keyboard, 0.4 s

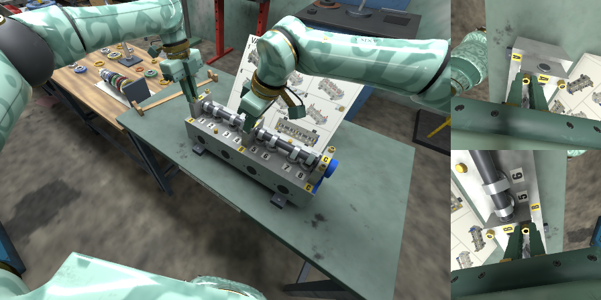R 64 342 350, -16 98 13, -60 0 -80, 12. L -103 343 477, 16 98 -13, 61 0 79, 12. Base. Head 12 52. Camera 532, 0 79 61, 100 0 0

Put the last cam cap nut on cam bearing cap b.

R> z15 L> x12
